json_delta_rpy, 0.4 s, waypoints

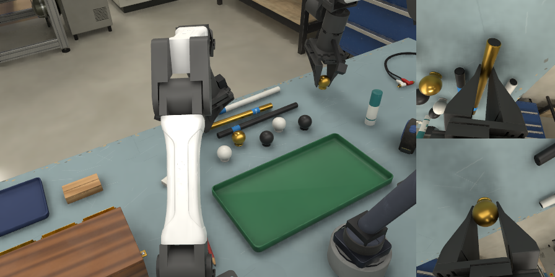R 443 -295 45, 18 4 -98, 33 94 10, 32. L 473 64 18, -2 -26 -96, 100 -4 -1, 15. Camera -239 373 614, 71 -31 -63, -46 -89 -7

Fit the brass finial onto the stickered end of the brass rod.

{"right": {"position": {"x": -7.3, "y": 15.0, "z": 57.7}, "rotation": {"roll": 14.8, "pitch": 0.3, "yaw": 1.8}, "grip": 0.29}, "left": {"position": {"x": -19.4, "y": 1.9, "z": 44.6}, "rotation": {"roll": -6.7, "pitch": -2.2, "yaw": 3.7}, "grip": 0.07}}
